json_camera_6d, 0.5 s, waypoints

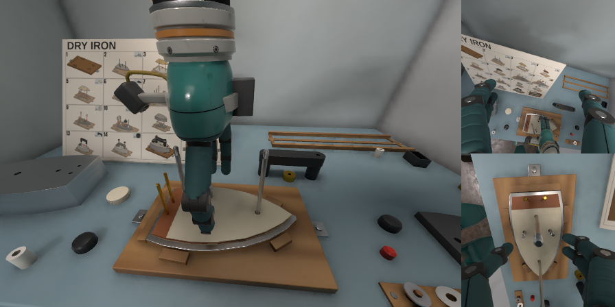R -23 46 206, 2 84 55, 8 -55 83, 79, tips 0 -49 146, 12 47 147, -12 47 147. L -122 -323 183, 9 47 88, 98 -19 0, 126, tips 0 75 145, 12 -74 147, -12 -74 147. Base. Head -8 32. Camera 226, 0 -85 -53
{"right": {"position": [-0.023, 0.046, 0.206], "rotation": [-0.997, -0.024, 0.075, 0.076, -0.548, 0.833], "gripper": 0.079, "thumb": [0.000, -0.049, 0.146], "index": [0.012, 0.047, 0.147], "middle": [-0.012, 0.047, 0.147]}, "left": {"position": [-0.122, -0.323, 0.183], "rotation": [-0.163, -0.862, 0.480, 0.982, -0.187, -0.002], "gripper": 0.126, "thumb": [0.000, 0.075, 0.145], "index": [0.012, -0.074, 0.147], "middle": [-0.012, -0.074, 0.147]}, "base": [0.000, 0.000, 0.000], "head": [-0.140, 0.557]}

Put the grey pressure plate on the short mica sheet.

{"right": {"position": [-0.023, 0.046, 0.207], "rotation": [-0.997, -0.024, 0.075, 0.076, -0.548, 0.833], "gripper": 0.079, "thumb": [0.000, -0.049, 0.146], "index": [0.012, 0.047, 0.147], "middle": [-0.012, 0.047, 0.147]}, "left": {"position": [-0.122, -0.322, 0.183], "rotation": [-0.163, -0.862, 0.480, 0.982, -0.187, -0.001], "gripper": 0.126, "thumb": [0.000, 0.075, 0.145], "index": [0.012, -0.074, 0.147], "middle": [-0.012, -0.074, 0.147]}, "base": [0.000, 0.009, -0.053], "head": [-0.141, 0.556]}
